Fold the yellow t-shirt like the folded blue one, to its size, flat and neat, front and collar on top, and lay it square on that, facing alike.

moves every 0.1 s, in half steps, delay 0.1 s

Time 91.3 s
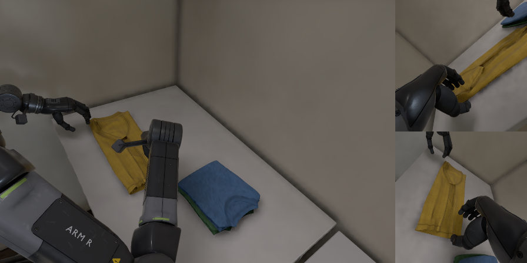C539 R475641389498600506466494594051t515514624i521580626m504580626r488580622l472582609e488606289 L402650437534592518418539457042t515482624i521425626m504424625r488424622l472422610e299629380

R519500459499508501500 B504506522
R514500460499508501500 B504506521
R513498465499508499500 B503506520
R514498466499508499500 B503505518
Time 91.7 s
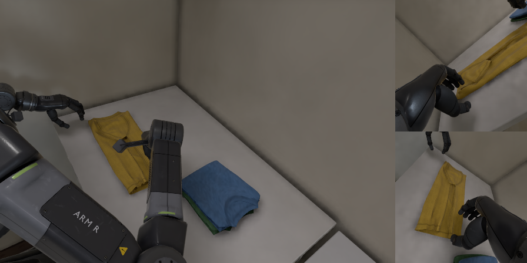C539 R475641389498600505465494594051t515514624i521580626m504580626r488580622l472582609e491599288 L396650441533592520421539452042t515482624i521425626m504424625r488424622l472422610e297629378

R512500469500506500500 B503505517
R512500472500506500500 B503504515
R511500477 B502504513
R510500482499504501500 B502503511
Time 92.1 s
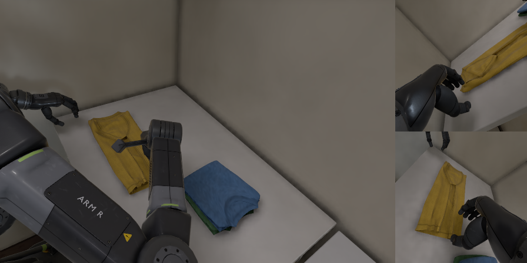C539 R475641389499600505465494593051t515514624i521580626m504580626r488580622l472582609e493592289 L390650443532592522424539448042t515482624i521425626m504424625r488424622l472422610e295629376

R506500486499504501500 B502502509
R504498490500504500500 B502502506
R504500493 B501501504
hold
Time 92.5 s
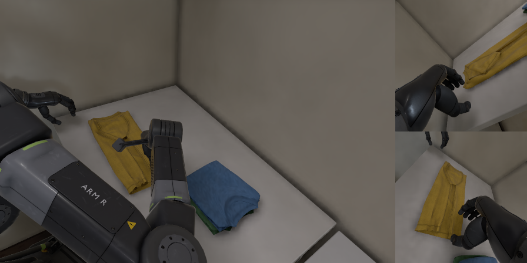C539 R475641390498600505465494594051t515514624i521580626m504580626r488580622l472582609e495588289 L388650445531592523425539446042t515482624i521425626m504424625r488424622l472422610e294629375

hold
hold
hold
hold
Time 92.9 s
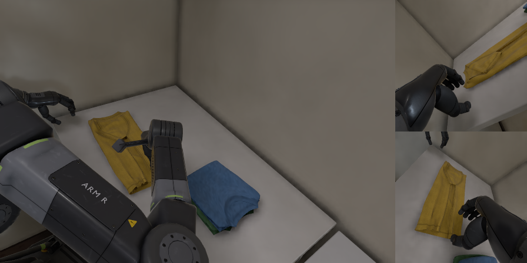C539 R475641389498600505465494593051t515514624i521580626m504580626r488580622l472582609e495588289 L388650445531592523425539446042t515482624i521425626m504424625r488424622l472422610e294629375

R499502504500498500500
R497506503500494500500i500499500m500499500l500499500
R496510504500490500500
R494514506499486499500t500501500r500499500
R494518506497484500500
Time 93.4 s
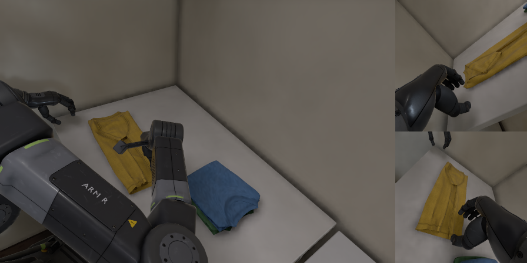C539 R474643390498600505460494592050t515514624i521579626m504579626r488580622l472582609e495590290 L388650445531592523425539446042t515482624i521425626m504424625r488424622l472422610e294629375

R496520507499484501500m500499500l500499500
R496524507500484500500t500501500i500499500r500499500
R493524507500486500500r500499500l500499500
R493524504499488499500t500505500i500497500m500498500
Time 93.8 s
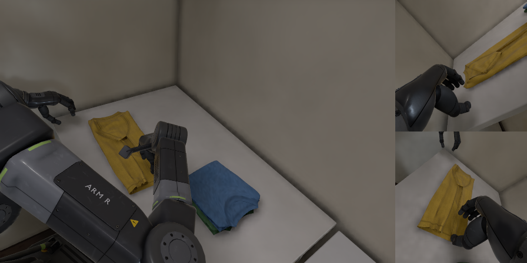C539 R473648391498600504450495586049t515515624i521579626m504578626r488579622l472581609e494595293 L388650445531592523425539446042t515482624i521425626m504424625r488424622l472422610e294629375

R494524506500490500500t500501500i500499500m500499500r500499500l500499500
R496526504500492500500
R496528504500494500500t500499500
R496526504
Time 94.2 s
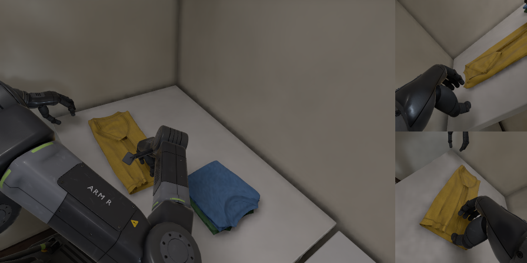C539 R472653391497600504444495583046t515517624i521577626m504577626r488578622l472580609e493598295 L388650445531592523425539446042t515482624i521425626m504424625r488424622l472422610e294629375

R496526504500498500500
R497530503
R500530503
R500528503
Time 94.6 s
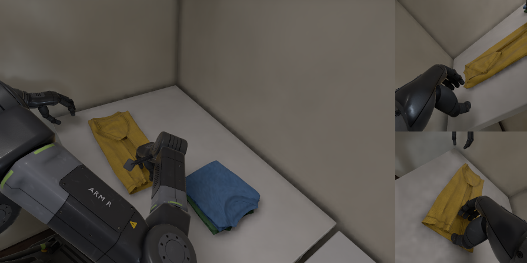C539 R471659392497600504443495582046t515516624i521577626m504577626r488578622l472580609e491601296 L388650445531592523425539446042t515482624i521425626m504424625r488424622l472422610e294629375

R497524503
R499520501
R500512503
R500506503
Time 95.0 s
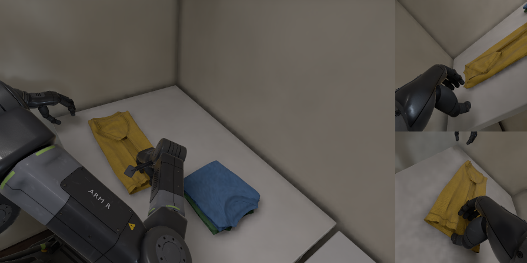C539 R471664392497600504443495582046t515516624i521577626m504577626r488578622l472580609e490603296 L388650445531592523425539446042t515482624i521425626m504424625r488424622l472422610e294629375

hold
hold
Rt500502500i500498500m500499500r500495500l500496500
Rt500506499i500496499m500497499r500493500l500493500
Rt500511499i500494499m500496499
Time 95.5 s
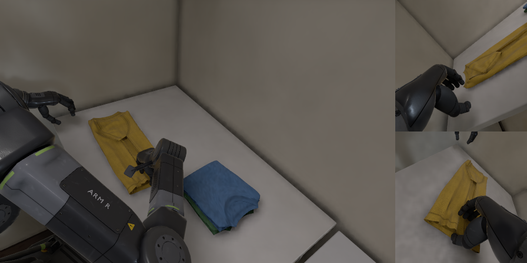C539 R471664392498600504443496582045t515517624i521576626m504577626r488575622l472577609e490603297 L388650445531592523425539446042t515482624i521425626m504424625r488424622l472422610e294629375

R499506504r500497500
Rt500508500i500496500m500497500r500498500l500498500
Rm500497500r500497500l500497500
R499504501t500502500i500498500m500497500r500496500l500496500
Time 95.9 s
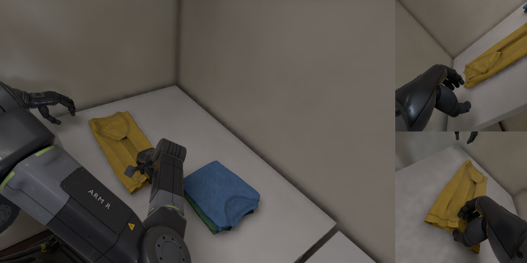C539 R471664392498600504443496582030t515526623i521571625m504572625r488570622l472572609e490604297 L388650445531592523425539446042t515482624i521425626m504424625r488424622l472422610e294629375

R497504503i500498500m500497500r500496500l500496500
Rt500499500
R499504504i500499500r500500499l501500500
Rt500497501i500501500m500501500r500503500l501503500
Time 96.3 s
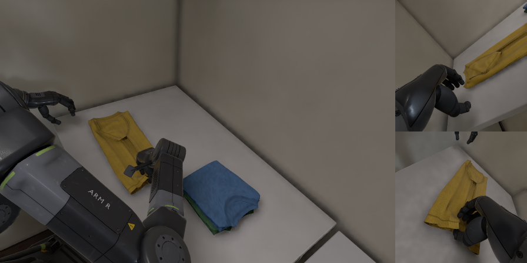C539 R471664392498600504443495582028t515527623i521569625m504569625r488566622l472568609e490604297 L388650445531592523425539446042t515482624i521425626m504424625r488424622l472422610e294629375

R499504504m500501500r500504500l500504500
Rt500499501i500499500m500499500r500501500l500502500
Rt500502500i500499500m500499500r500496500l500496500
R499504501t501507499i500497500m500498500
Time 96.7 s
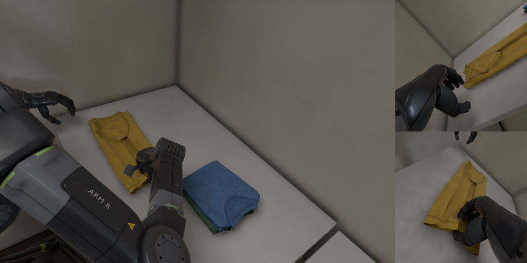C539 R470664393498600504443495582029t515525624i521569625m504569625r488569622l473571609e490604297 L388650445531592523425539446042t515482624i521425626m504424625r488424622l472422610e294629375

Rt501510498i500496499
Rm500498499r500498500l500498500
Rr500498500
Rt500501500m500499500l500498500
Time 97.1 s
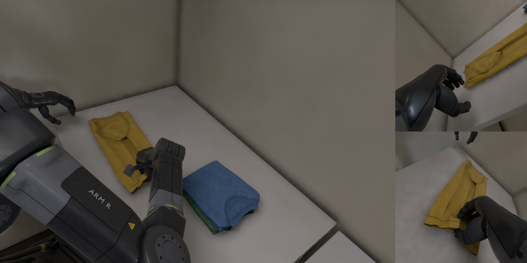C539 R470664393497600504443495582018t516533622i521566624m504567624r488564622l472566609e489604297 L388650445531592523425539446042t515482624i521425626m504424625r488424622l472422610e294629375

Rt500498501i500499501
Rt500501500i500498500m500499500
R500502503t500503500i500497500m500498500r500498500l500499500
Rt500504499i500497499m500497500
R500502503t500504499i500497499l500499500
Ri500497499m500498500r500498500l500498500
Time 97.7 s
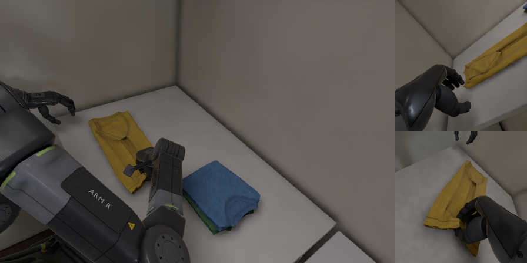C539 R470664393497600504443495582014t516535622i521564624m504564624r488562622l472564609e489605298 L388650445531592523425539446042t515482624i521425626m504424625r488424622l472422610e294629375

R500502503i500497500
hold
R500502503t500503500m500499500
R500502503i500498500m500499500r500499500l500499500
Rm500498500
R499502501t500504499i500497500m500498500r500498500l500498500
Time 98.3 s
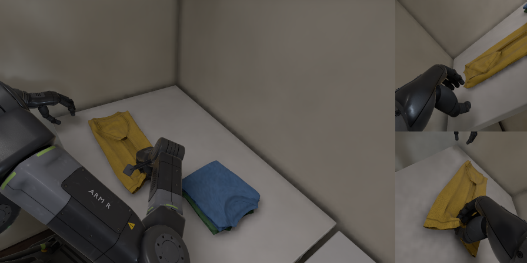C539 R470664394497600504443495582010t516537623i521561625m504562625r488560622l472561609e489605298 L388650445531592523425539446042t515482624i521425626m504424625r488424622l472422610e294629375

Rm500498500r500498500
Rm500498500r500498500
Rt500502500r500498500l500499500
Rt500502500
Rt500504499i500497499m500499500l500499500
Rt500505499i500496499m500498500r500498500l500499500
hold
Rl500499500
Rt500505499r500498499l500498500
Ri499497499m500499499
hold
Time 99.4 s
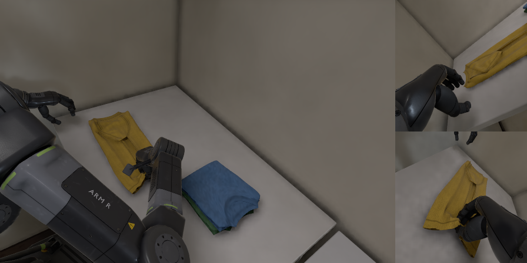C539 R470664394497600504443495582003t516540623i521559624m504558624r488556622l472557609e489605298 L388650445531592523425539446042t515482624i521425626m504424625r488424622l472422610e294629375

Rm500498500
Ri500496499
hold
Rt500505498r500498500l500499500
Ri500496499
hold
R501502501
R501498501
R500494503
R500488503
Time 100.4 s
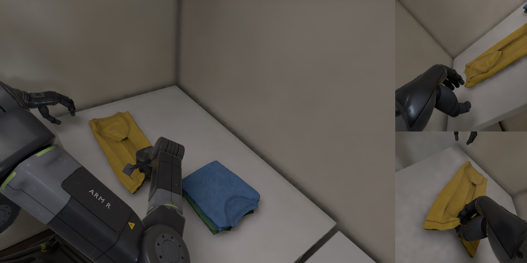C539 R470664394497600504443495582002t516541622i521558625m504558625r487554622l472556609e489605298 L388650445531592523425539446042t515482624i521425626m504424625r488424622l472422610e294629375

R499484504
R497480506
R496478507
R497478508
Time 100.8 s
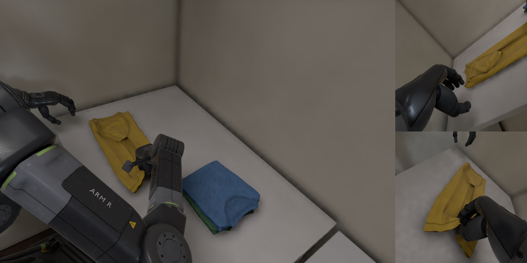C539 R469661394497600504443495582001t515541622i521557625m504557625r488554622l472556609e490604298 L388650445531592523425539446042t515482624i521425626m504424625r488424622l472422610e294629375

R497478508
R494480508
R493480510
R494480511
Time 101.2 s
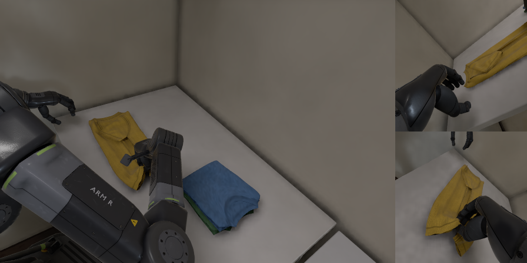C539 R468656395497600504443495582001t515541622i521557625m504557625r488554622l472556609e491603299 L388650445531592523425539446042t515482624i521425626m504424625r488424622l472422610e294629375

R493480513
R493482513
R493484513
R496488510
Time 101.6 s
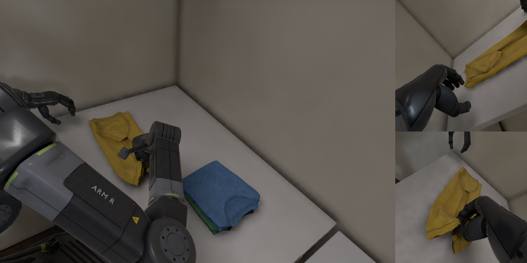C539 R467653398497600504443495582001t515541622i521557625m504557625r488554622l472556609e492604301 L388650445531592523425539446042t515482624i521425626m504424625r488424622l472422610e294629375

R496492507
hold
hold
hold
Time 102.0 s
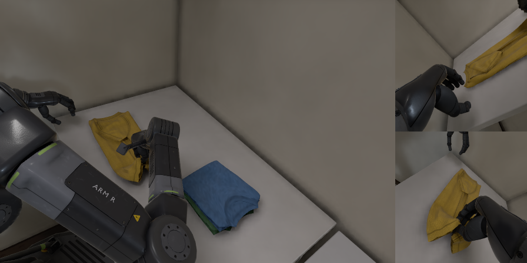C539 R466651399497600504443495582001t515541622i521557625m504557625r488554622l472556609e492604302 L388650445531592523425539446042t515482624i521425626m504424625r488424622l472422610e294629375

hold
hold
R499500504
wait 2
R500498503
hold
R501502501
R503506500
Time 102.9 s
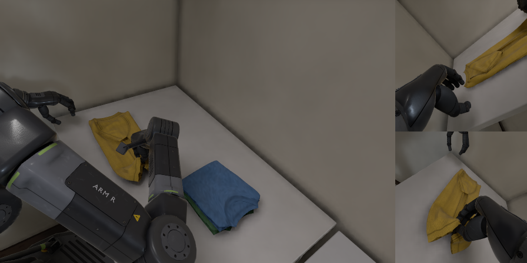C539 R466651399497600504443495582001t515541622i521557625m504557625r488554622l472556609e492604302 L388650445531592523425539446042t515482624i521425626m504424625r488424622l472422610e294629375

R504510496
R504514493
R506516492
R507516493
